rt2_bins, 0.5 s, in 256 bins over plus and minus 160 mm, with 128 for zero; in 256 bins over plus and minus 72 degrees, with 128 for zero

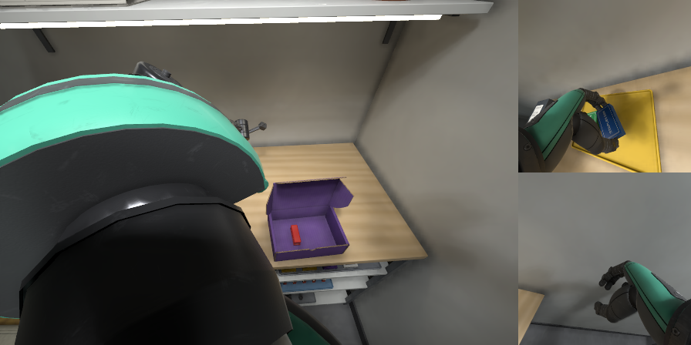R 443 -6 476, 19 -10 -98, 74 -64 21, 31, tips 15 24 124, 24 70 126, 6 70 125, -10 40 66, -21 39 59. L 294 714 68, 0 0 -100, 4 -100 0, 63, tips 15 -7 124, 23 -85 126, 6 -85 125, -10 -41 57, -21 -40 52. Base. Head 60 45. Camera 44 70 648, 35 61 -71, 86 -50 -1

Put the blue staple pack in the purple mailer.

0 128 128 128 128 128 128 173 128 128 128 128 128 128 128 128 128 128 128 128 128 128 128 136 115 137 128 128 122 129 128 128 128 128 128 128 128 128 128 128 127 127 128 128 128 128 128 128 128 128
